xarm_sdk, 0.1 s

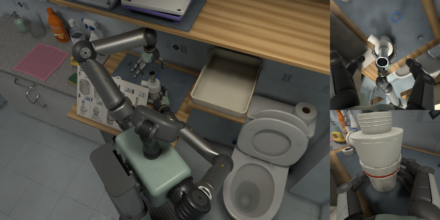R 332 445 47, 25 94 -22, 97 -26 2, 61, tips 0 -45 145, 23 37 146, 0 34 146, -23 33 146. L 333 461 228, 0 0 -100, 97 -24 0, 98, tips 0 60 145, 23 -103 129, 0 -55 147, -23 -102 129. Base. Camera -128 -430 1339, 28 48 -83, 83 -56 -4
right.set_servo_cartesian([331.5, 445.1, 46.7, 175.4, -77.5, 79.6])
right.set_gripper_position(409)
right.move_thumb(0.0, -44.8, 144.9)
right.move_index(23.0, 36.6, 146.0)
right.move_middle(0.0, 33.5, 145.8)
right.move_ring(-23.0, 33.2, 145.8)
left.set_servo_cartesian([333.5, 460.6, 227.9, -179.8, 0.0, 76.2])
left.set_gripper_position(660)
left.move_thumb(0.0, 60.3, 145.2)
left.move_index(23.0, -102.7, 129.1)
left.move_middle(0.0, -55.3, 146.5)
left.move_ring(-23.0, -102.5, 129.0)
base.move(0.0, 0.0, 0.0)

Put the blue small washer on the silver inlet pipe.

right.set_servo_cartesian([331.8, 445.5, 46.6, 175.3, -77.5, 79.8])
right.set_gripper_position(306)
right.move_thumb(0.0, -11.1, 137.9)
right.move_index(23.0, 18.7, 141.8)
right.move_middle(0.0, 18.9, 143.3)
right.move_ring(-23.0, 18.5, 143.3)
left.set_servo_cartesian([349.9, 484.4, 201.0, -179.8, 0.1, 76.2])
left.set_gripper_position(558)
left.move_thumb(0.0, 53.8, 145.2)
left.move_index(23.0, -102.1, 129.3)
left.move_middle(0.0, -44.2, 145.5)
left.move_ring(-23.0, -102.2, 129.4)
base.move(0.0, 0.1, 0.0)
